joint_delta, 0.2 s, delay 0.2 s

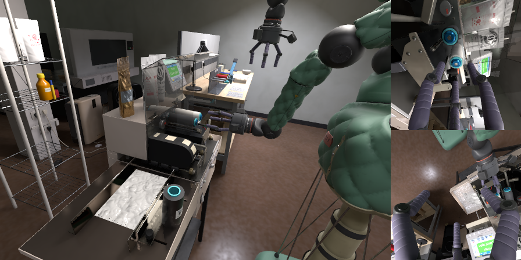R joints -11 6 23 97 -23 59 24, 471 -154 1301, 0 0 -100, 0 100 0, 102. L joints -13 44 77 49 12 -78 -96, 634 -19 1080, 100 -4 -4, 5 27 96, 51. Torso joints 463. Camera 484 745 1394, 24 -87 -43, -95 -31 8

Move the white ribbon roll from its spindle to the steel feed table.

R500499500501500500500501 L515553440450487558492500
